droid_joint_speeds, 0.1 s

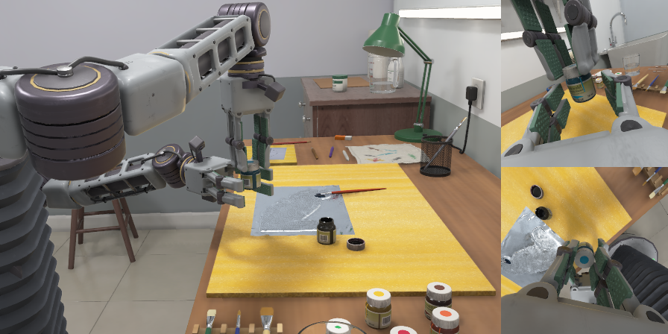R joints 80 31 -71 86 -100 103 131, 621 -118 195, 0 0 -100, -98 -20 0, 30. L joints 16 8 -32 97 -107 29 -55, 622 -118 138, 54 -84 0, -84 -54 -1, 66. Torso joints 254. Camera 422 -982 439, 22 93 -28, 97 -24 -4

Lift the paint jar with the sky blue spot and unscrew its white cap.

[0.00, 0.00, 0.00, 0.00, 0.00, 0.00, 0.00, 0.82, 0.00, 0.00, 0.00, 0.00, -0.01, 0.00, 0.01, 0.41, 0.000]
